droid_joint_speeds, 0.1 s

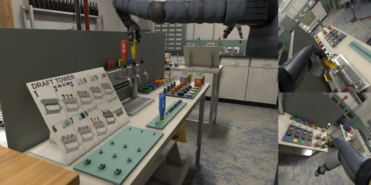R joints 111 94 -89 129 -99 77 -144, 419 -380 1226, 0 0 -100, 100 0 0, 96, tips 15 -12 123, 21 106 124, 4 106 125, -13 107 122, -28 104 102. L joints 89 37 -69 46 108 -89 -65, 658 287 1199, 0 2 -100, -24 97 2, 27, tips 16 -24 125, 24 -65 125, 6 -66 125, -10 -41 57, -22 -41 52. Torso joints 824. Base. Camera -281 1060 1233, 73 -63 -26, -65 -76 0

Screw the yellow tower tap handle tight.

[0.01, 0.02, 0.01, 0.00, 0.02, 0.01, -0.01, 0.00, 0.000, 0.000, 0.000, 0.000, 0.000, 0.000, 0.000, 0.000, 0.000, 0.000, 0.000, 0.000, 0.000, 0.000, 0.000, 0.04, 0.63, -0.36, 1.29, -0.42, 1.09, 2.18, 0.68, 0.002, 0.018, 0.002, 0.000, -0.017, 0.000, 0.000, -0.016, 0.000, 0.000, 0.000, 0.000, 0.000, 0.000, 0.000, -0.004, 0.000, 0.000, 0.00]
